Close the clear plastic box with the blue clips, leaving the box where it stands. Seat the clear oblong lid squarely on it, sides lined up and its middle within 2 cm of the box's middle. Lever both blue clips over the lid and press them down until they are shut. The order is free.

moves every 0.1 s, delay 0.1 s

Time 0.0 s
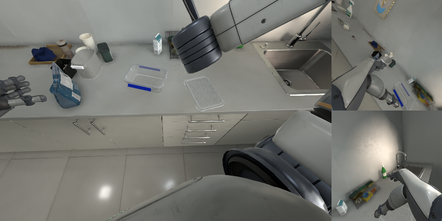C558 R528546345489560579589470535096t515488623i521606624m504606625r487607622l472604602e565490288 L419557301557530576581491442096t515512623i521394624m504394625r487393622l472396602e406584198

hold
R500503500 L500503500
R500509500e500509500 L500509500e500509500
R500517500e501518499 L500517500e499517500
R500523500e500523500 L500523500e500523500
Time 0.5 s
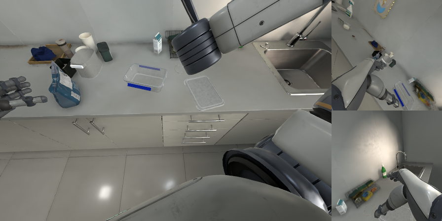C558 R526548343489560579589470535096t515488623i521606624m504606625r487607622l472604602e562492286 L416559300558530576581490442096t515512623i521394624m504394625r487393622l472396602e403586196

R500526500e498523503 L500526500e503525498
R500524500e498521502 L500525500e503523499
R500522500e499520501 L500522500e501521500
R500520500e500520499 L500519500e499520500
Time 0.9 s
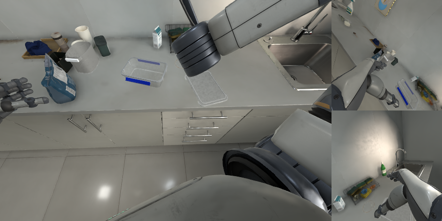C558 R528548345489560579589470535096t515488623i521606624m504606625r487607622l472604602e564490289 L419559301557530576581491443096t515512623i521394624m504394625r487393622l472396602e407585197

R500517500e502520498 L500517500e498518501
R500512500e504518496 L500512500e495515503
L500505500
hold
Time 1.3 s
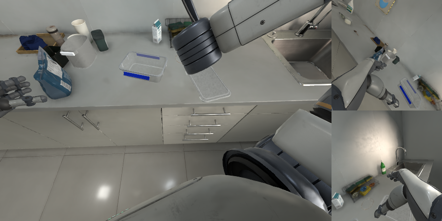C558 R530544346488560579589470536096t515488623i521606624m504606625r487607622l472604602e567488290 L421555302557530576581491443096t515512623i521394624m504394625r487393622l472396602e408582199

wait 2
R500501500
hold
Ri499500500m500490500r500497501
Ri497500500m500466493r500476499l501488505
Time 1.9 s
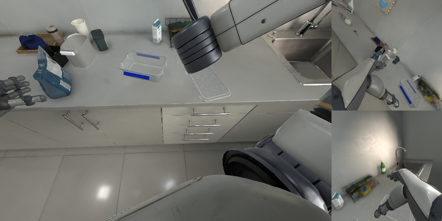C558 R530544346488560579589470536096t515488623i521606624m504606625r487607622l472604602e567488290 L421554302557530576581491443096t515512623i521394624m504394625r487393622l472396602e408582199

Ri495500500m501445471r501442481l504457504
Ri495500500m502450457r502439455l507437481
Rm502472461r503461449l506449456
Rm501491479l503476456
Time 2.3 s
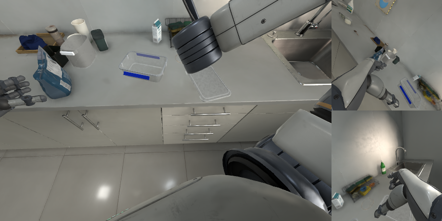C558 R530544346488560579589470536076t515488623i517605624m505552600r488551604l476562606e567488290 L421555302557530576581491443096t515512623i521394624m504394625r487393622l472396602e408582199

Rm501498492l500498475
Rm500500494l500501494
Rr500500496l500501497
Rm500500497
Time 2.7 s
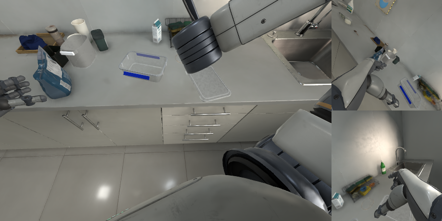C558 R530544346488560579589470536072t515488623i515605624m506544577r490540569l478539562e567488290 L421555302557530576581491443096t515512623i521394624m504394625r487393622l472396602e408582199

Rr500500498l501500498
hold
hold
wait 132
R504503501498502504500t500506502i500488502e509508505
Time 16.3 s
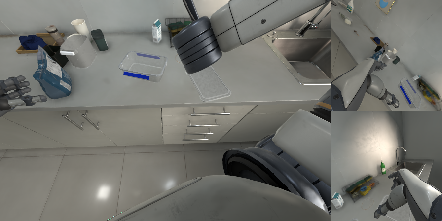C558 R530544346488560579589470536072t515488623i515605624m506544574r490540566l479539560e567488290 L421555302557530576581491443096t515512623i521394624m504394625r487393622l472396602e408582199

R509507503496505508500t500512501i500483498e518516509
R514512503494508511500i500484496e520517508
R515514502493510513500t500511499i500487487e518515504
R514515500493511514500t500509495i501488485
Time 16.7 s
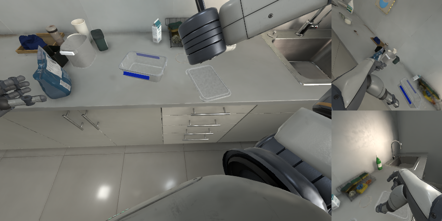C558 R534547347487564576594484529051t515499624i515587621m506544574r490540566l479539560e573493292 L421554302557530576581490443096t515512623i521394624m504394625r487393622l472396602e408582199

R514516499493511515500t500511489i501489488
R513515497493511515500t500512483i501490494e514508498
R511514497494511514500t501511487i501493499e511507498
R510514496495512514500t501511492
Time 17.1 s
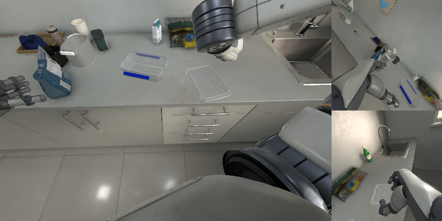C558 R540554346485568572599508513029t516514611i517573608m506544574r490540566l479539560e580498293 L421554302557530576581491443096t515512623i521394624m504394625r487393622l472396602e408582199

R510514495495513514500t500503499i500498499r500501499
R509513495495513514500t500507498i501491497m500500498r500501498l500501498
R508512494495513513500t500502499i500499500m500500501r500501500l500500499
R506512494495513513500t501503499i500501501m500500501r500500501
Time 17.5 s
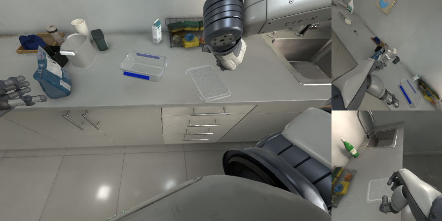C558 R544561344484570569595531491016t516523606i518565606m506544573r490541565l479539559e586504292 L421555302557530576581491443096t515512623i521394624m504394625r487393622l472396602e408582199

R505512494496513513500t501501500m500500501l500500501
R505511494497513513500
R504510493497514513500
R503510493496514513500
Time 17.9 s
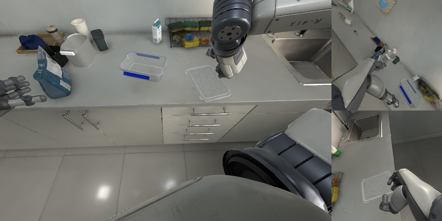C558 R546565341484571569585546473017t517524606i517569608m506544574r490540566l479539560e590508292 L421555302557530576581491443096t515512623i521394624m504394625r487393622l472396602e408582199

R503510493496514513500
R502510494497514512500
R501509494497514512500
R500508494497515512500
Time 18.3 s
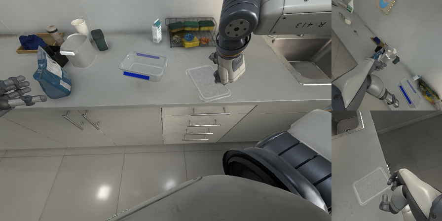C558 R547570338485571569567558454017t517524606i517569608m506544574r490540567l479539560e594513291 L421555302557530576581491443096t515512623i521394624m504394625r487393622l472396602e408582199

R500508494497515512500
R499508494498515512500
R499508494498515512500
R499507494497515511500
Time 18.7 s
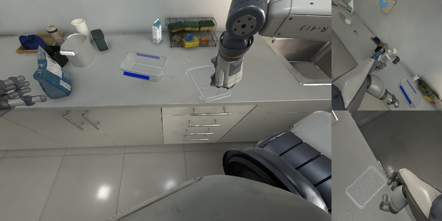C558 R546573336488571569543566439017t517524606i517569608m506544574r490540567l479539560e597518290 L421555302557530576581491443096t515512623i521394624m504394625r487393622l472396602e408582199

R498506495497515511500
R497506496498516511500
R497506496498516511500
R498505496497516511500
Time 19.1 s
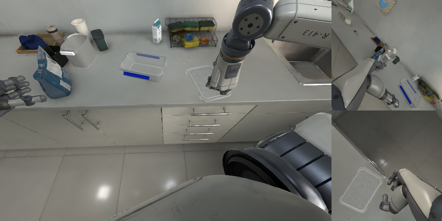C558 R546576333492572569516569429017t517524606i517569608m506544574r490540567l479539560e600524289 L421555302557530576581491443096t515512623i521394624m504394625r487393622l472396602e408582199

R497505496497516511500
R497505497498516511500
R497504498498516510500
R497504498498516510500
